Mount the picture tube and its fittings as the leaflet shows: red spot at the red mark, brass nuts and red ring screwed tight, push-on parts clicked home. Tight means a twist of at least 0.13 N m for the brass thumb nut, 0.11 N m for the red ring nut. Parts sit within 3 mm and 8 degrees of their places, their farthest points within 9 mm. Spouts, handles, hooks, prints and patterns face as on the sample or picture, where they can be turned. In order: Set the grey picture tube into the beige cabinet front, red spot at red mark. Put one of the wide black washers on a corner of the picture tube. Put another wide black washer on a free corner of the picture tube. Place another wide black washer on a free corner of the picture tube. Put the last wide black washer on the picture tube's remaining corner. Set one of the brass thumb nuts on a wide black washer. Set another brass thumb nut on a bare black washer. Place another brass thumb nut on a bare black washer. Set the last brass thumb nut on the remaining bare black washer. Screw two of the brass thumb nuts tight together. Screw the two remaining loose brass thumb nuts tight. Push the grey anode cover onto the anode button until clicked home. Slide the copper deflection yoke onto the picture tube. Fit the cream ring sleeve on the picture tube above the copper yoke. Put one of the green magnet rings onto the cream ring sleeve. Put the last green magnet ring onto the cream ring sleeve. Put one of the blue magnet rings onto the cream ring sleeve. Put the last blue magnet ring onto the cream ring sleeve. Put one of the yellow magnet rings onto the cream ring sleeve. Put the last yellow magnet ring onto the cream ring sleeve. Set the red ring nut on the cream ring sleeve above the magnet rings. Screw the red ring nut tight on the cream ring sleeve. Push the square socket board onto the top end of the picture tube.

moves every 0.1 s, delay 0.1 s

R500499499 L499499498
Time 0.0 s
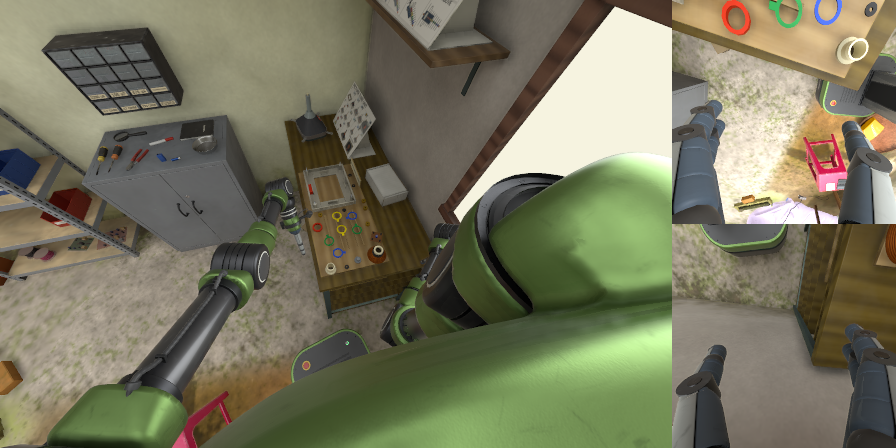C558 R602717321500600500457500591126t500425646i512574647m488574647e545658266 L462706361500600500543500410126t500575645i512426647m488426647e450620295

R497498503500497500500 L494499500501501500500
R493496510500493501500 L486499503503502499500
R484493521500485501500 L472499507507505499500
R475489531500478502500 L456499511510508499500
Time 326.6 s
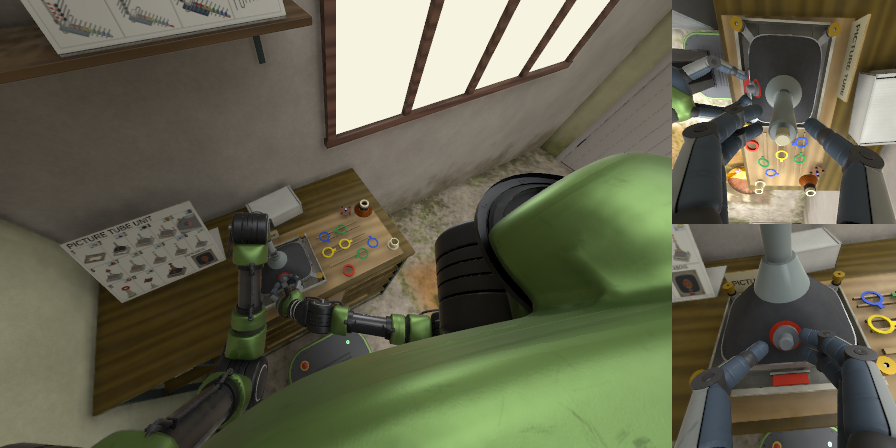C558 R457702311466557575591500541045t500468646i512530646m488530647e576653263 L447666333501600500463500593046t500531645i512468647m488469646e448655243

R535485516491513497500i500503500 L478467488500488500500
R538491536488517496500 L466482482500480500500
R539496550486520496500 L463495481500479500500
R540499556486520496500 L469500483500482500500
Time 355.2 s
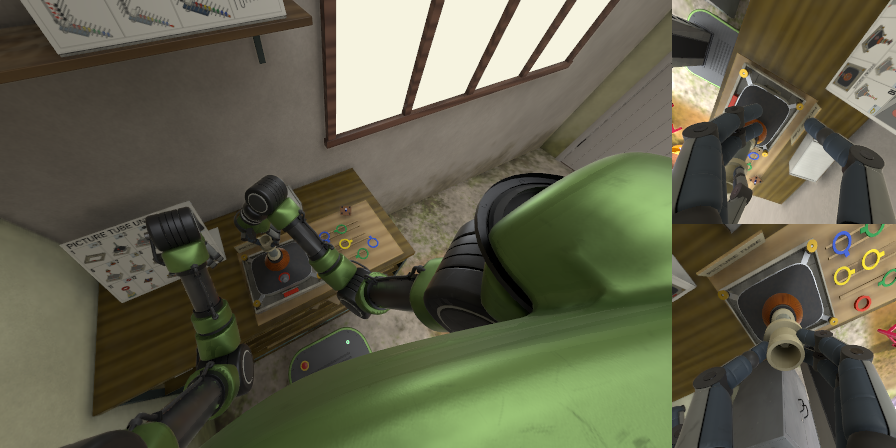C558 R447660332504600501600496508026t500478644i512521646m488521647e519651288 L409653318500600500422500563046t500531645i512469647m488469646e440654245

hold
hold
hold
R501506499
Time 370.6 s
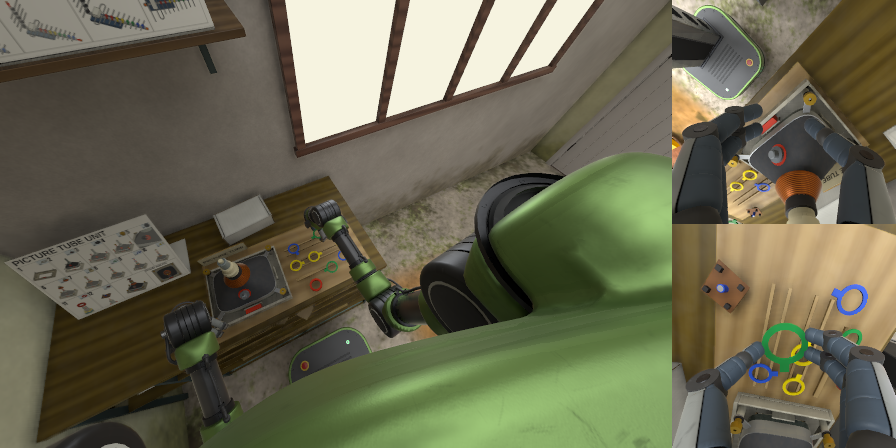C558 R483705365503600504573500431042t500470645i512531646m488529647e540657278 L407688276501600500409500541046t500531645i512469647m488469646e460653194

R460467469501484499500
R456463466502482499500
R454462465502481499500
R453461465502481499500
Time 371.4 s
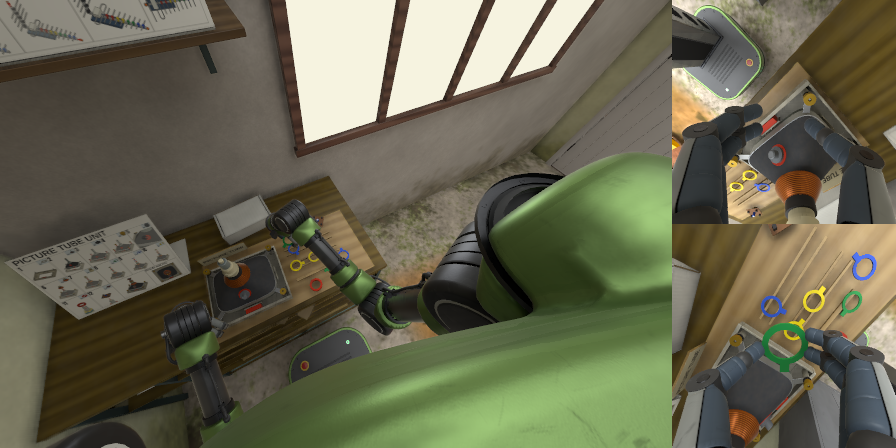C558 R457684347504599510592500461042t500470645i512531646m488529647e532656280 L407688276501600500409500541046t500531645i512469647m488469646e460653194

R453461464502482500500
R453461464502482500500t500510498m500490497
R453460464502483500500
R453461464502483500500
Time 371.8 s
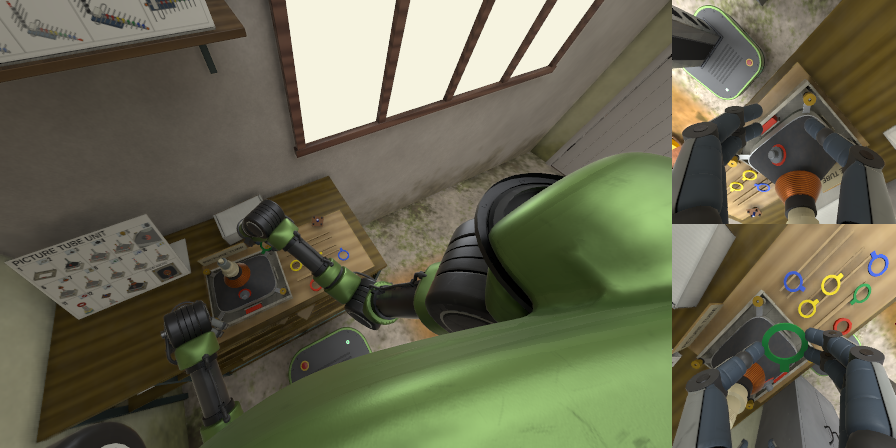C558 R441672336503599513598500481042t500470645i512530646m488529646e523653283 L407688276501600500409500541046t500531645i512469647m488469646e460653194

R453460464502483500500
R454462464502483500500
R456468466502484500500
R460477471502486500500
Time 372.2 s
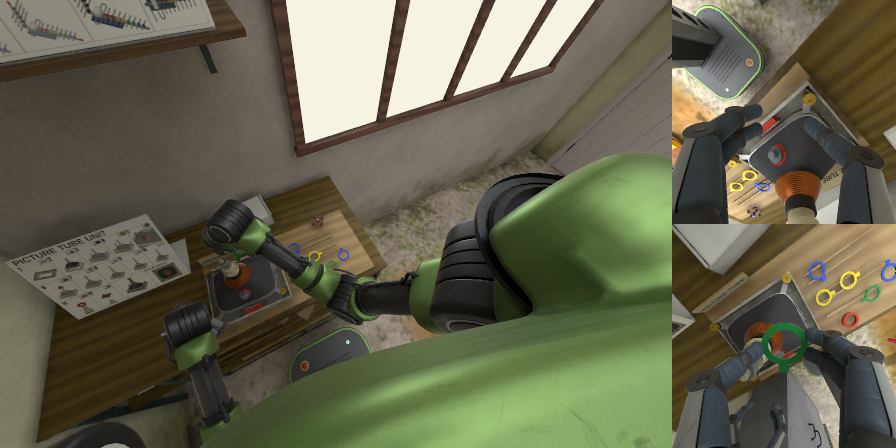C558 R426659325500599516600500499042t500470645i512530646m488528646e510649284 L407688276501600500409500541046t500531645i512469647m488469646e460653194

R471491480501490501500
R484503490
R494508497
hold
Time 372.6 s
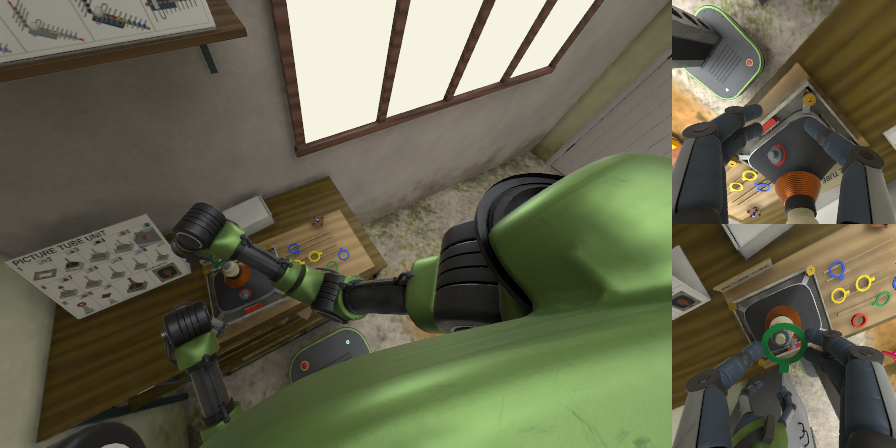C558 R414655317498598517599500512042t500470645i512530646m488528646e503645284 L407688276501600500409501541046t500531645i512469647m488469646e461653194

R501503500
hold
hold
hold
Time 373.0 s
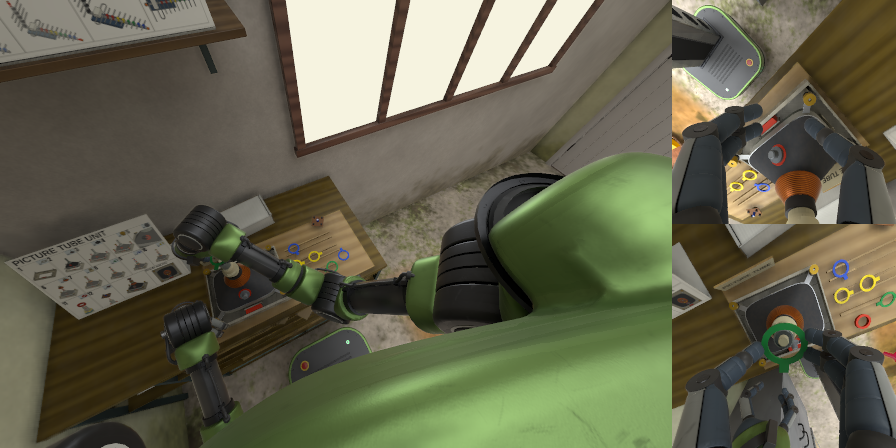C558 R414657317498598517599500513042t500470645i512530646m488528646e503645284 L407688276501600500409500541046t500531645i512469647m488469646e460653194

hold
hold
hold
R503499500
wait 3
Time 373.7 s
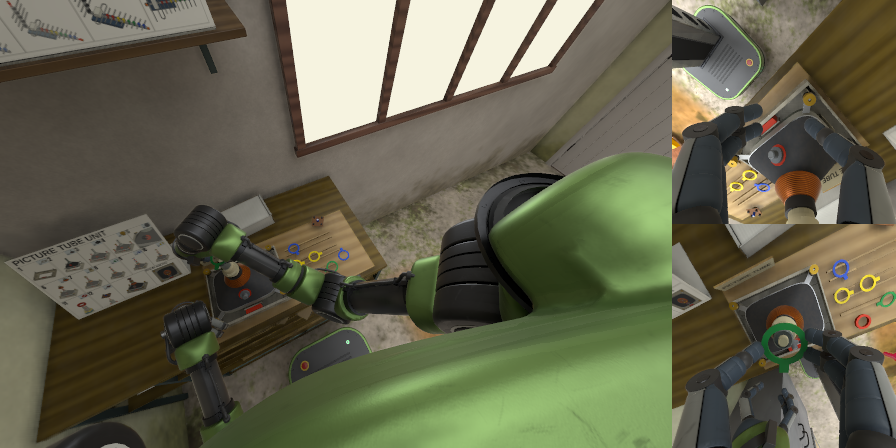C558 R414657317498598517599500513042t500470645i512530646m488528646e503645284 L407688276501600500409500541046t500531645i512469647m488469646e460653194

hold
R501504498502501499500
R500509496504501499500
R500514496504501499500
R500517497
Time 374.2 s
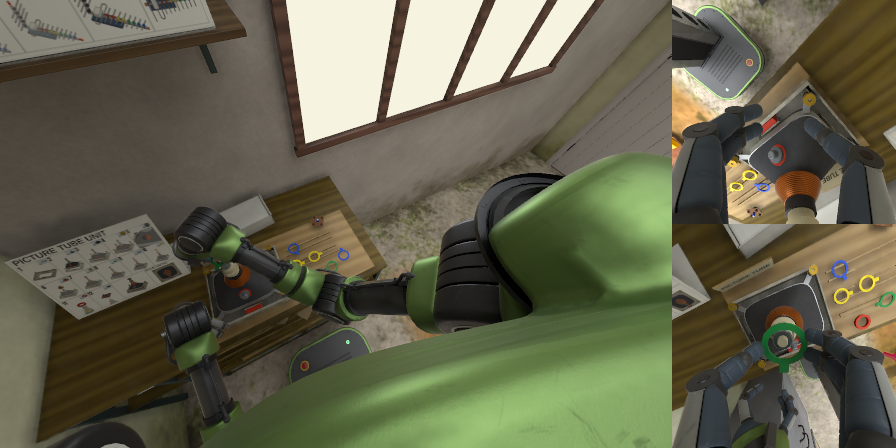C558 R414658317498598519599499512042t500470645i512530646m488528646e504646283 L407688276501600500409500541046t500531645i512469647m488469646e460653194

R501519499
R502520499
R502517499
R502514499
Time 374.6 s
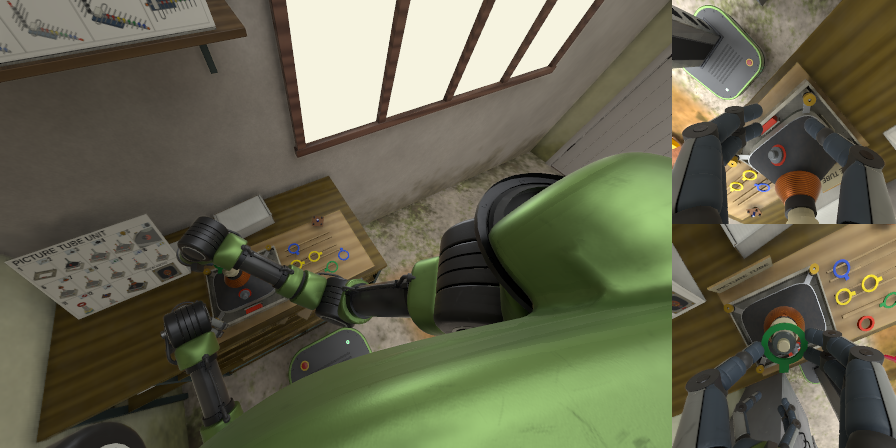C558 R414664317499598521599499511042t500470645i512530646m488528646e506647282 L407688276501600500409500541046t500531645i512469647m488469646e460653194

R502509499
R501505499
R501502499
hold
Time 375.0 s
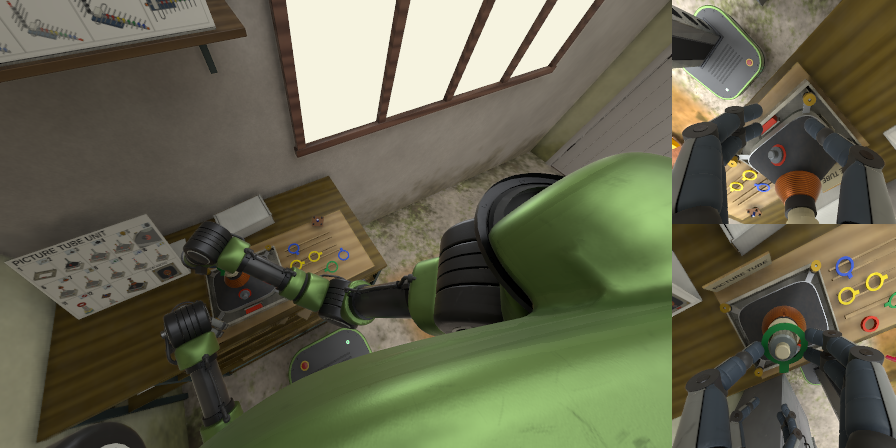C558 R414668317499598521599499512042t500470645i512530646m488528646e507648281 L407688276501600500409500541046t500531645i512469647m488469646e460653194

hold
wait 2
R501501499501500500500
R501503498
R501505498
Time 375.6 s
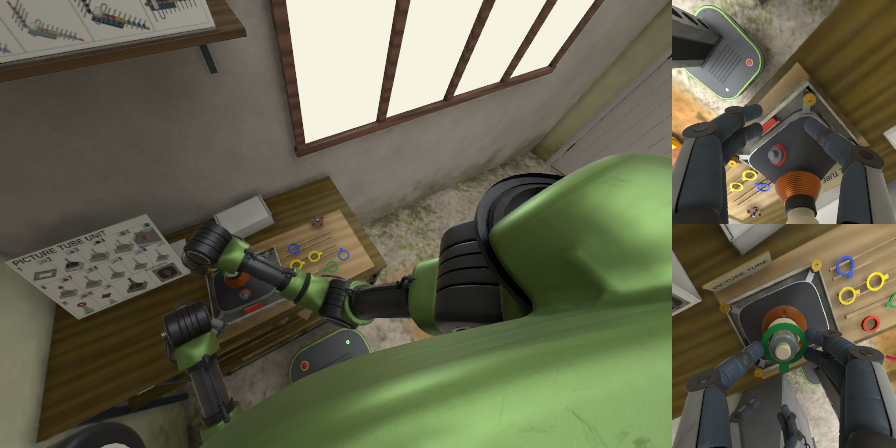C558 R414668316499598521599498512042t500470645i512530646m488528646e507648281 L407688276501600500409500541046t500531645i512469647m488469646e460653194

R501506499
R501506500
R501505500
R501504500
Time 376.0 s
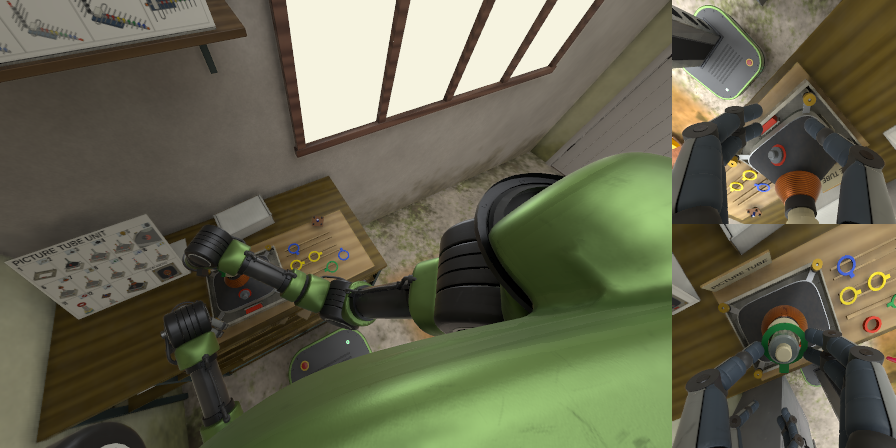C558 R414670316499598522599498512042t500470645i512530646m488528646e508648281 L407688276501600500409500541046t500531645i512469647m488469646e460653194

hold
R501501501
R501501501499500500500
R501501501498500500500
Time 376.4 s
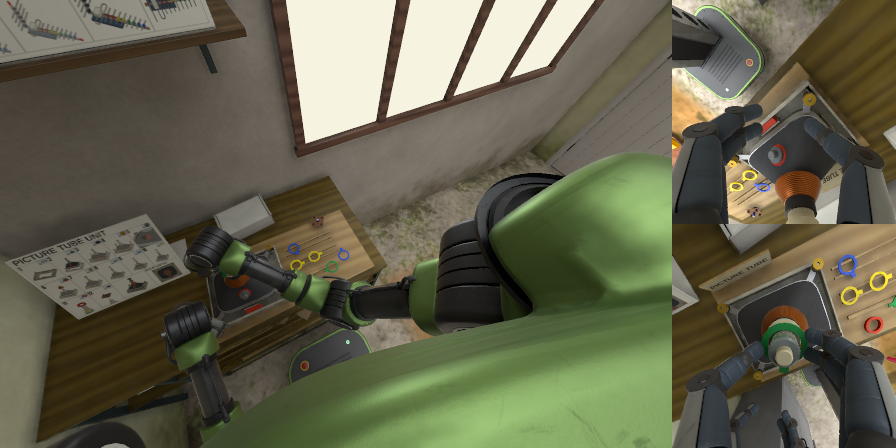C558 R414671316499598522599498512042t500470645i512530646m488528646e508648281 L407688276501600500409500541046t500531645i512469647m488469646e460653194

R501500501496500500500
R501500501494500500500
R501500502493500499500
R501500501493500499500
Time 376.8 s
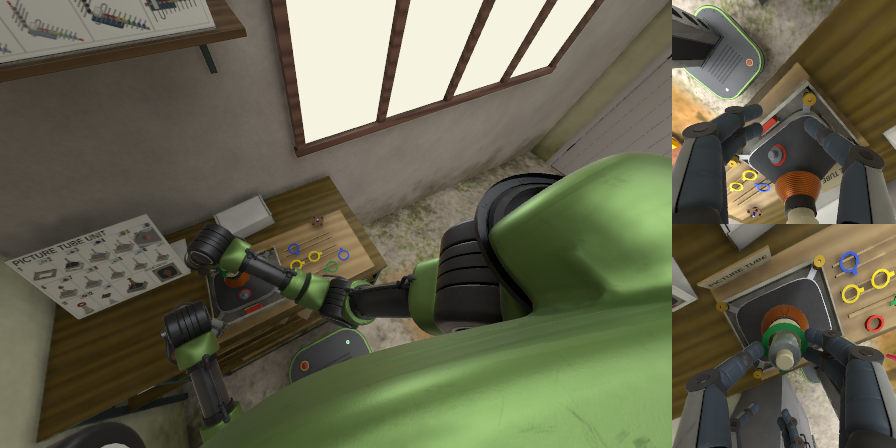C558 R414672317499599517599499512042t500470645i512530646m488528646e507648282 L407688276501600500409500541046t500531645i512469647m488469646e460653194

R502500500494500499500
R502500500495500500500
hold
hold
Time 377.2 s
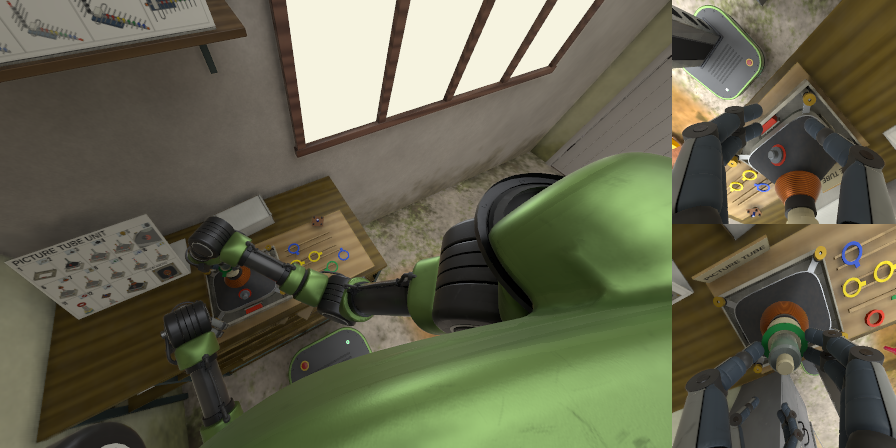C558 R414672317500599511599498512042t500470645i512530646m488528646e506647283 L407688276501600500409500541046t500531645i512469647m488469646e460653194

hold
R501500499
hold
R501502499
R501506499498500499500
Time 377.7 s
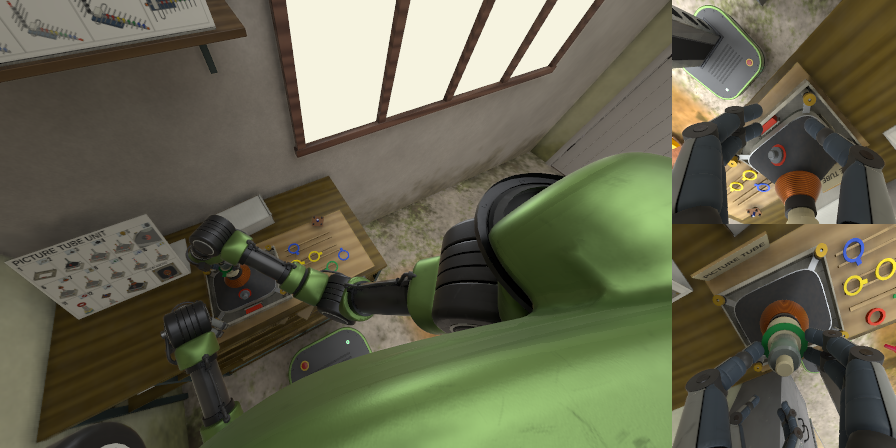C558 R414672317500600510599499512042t500470645i512530646m488528646e506647284 L407688276501600500409500541046t500531645i512469647m488469646e460653194

R501511499497500499500
R501514500
R502514500
R502513500
